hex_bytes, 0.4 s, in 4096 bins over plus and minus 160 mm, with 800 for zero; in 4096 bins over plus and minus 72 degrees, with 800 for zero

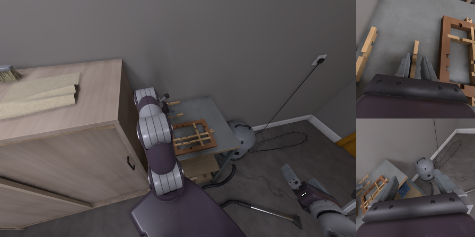R 444 497 151, 28 45 85, 87 24 -42, 94. L -34 669 624, 68 71 20, 28 0 -96, 30. Base. Head 47 49. Camera 1513, 0 76 65, 100 0 0

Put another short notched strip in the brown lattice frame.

80080080080080080000075C8008A2800800800AE2800800800800800
